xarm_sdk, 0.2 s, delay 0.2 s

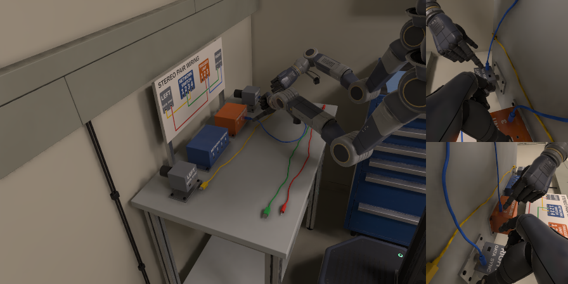R 612 -343 83, 76 1 -65, -1 100 0, 66, tips 18 -8 124, 15 102 125, 7 44 74, -10 40 66, -21 39 60. L 611 -154 73, 77 0 -64, 0 100 0, 70, tips 15 13 123, 16 -101 125, 7 -43 74, -10 -40 66, -21 -39 60. Base. Camera 206 966 736, 42 -72 -56, -89 -45 -9
right.set_servo_cartesian([611.6, -342.9, 83.0, -179.9, 49.7, -179.4])
right.set_gripper_position(584)
right.move_thumb(17.8, -8.1, 124.2)
right.move_index(15.3, 102.0, 124.5)
right.move_middle(6.5, 43.8, 74.1)
right.move_ring(-9.8, 40.4, 65.7)
right.move_little(-21.4, 39.0, 59.7)
left.set_servo_cartesian([611.1, -154.0, 72.6, 179.8, 50.3, 179.8])
left.set_gripper_position(616)
left.move_thumb(14.9, 12.5, 122.9)
left.move_index(15.5, -101.0, 125.2)
left.move_middle(6.6, -43.1, 74.5)
left.move_ring(-9.6, -40.0, 65.7)
left.move_little(-21.4, -38.9, 59.7)
base.move(0.0, 0.0, 0.0)

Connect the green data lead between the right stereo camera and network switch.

right.set_servo_cartesian([607.9, -344.1, 82.8, -180.0, 49.6, -181.5])
right.set_gripper_position(562)
right.move_thumb(15.3, -3.1, 125.0)
right.move_index(15.3, 95.5, 125.7)
right.move_middle(6.5, 43.9, 74.3)
right.move_ring(-9.8, 40.4, 65.8)
right.move_little(-20.7, 39.1, 58.9)
left.set_servo_cartesian([605.7, -142.6, 72.5, 179.7, 50.2, 180.2])
left.set_gripper_position(542)
left.move_thumb(14.9, 2.5, 123.9)
left.move_index(14.5, -97.0, 125.2)
left.move_middle(6.6, -43.2, 74.6)
left.move_ring(-9.6, -40.1, 65.8)
left.move_little(-20.7, -39.0, 59.6)
base.move(0.2, 0.0, 0.0)
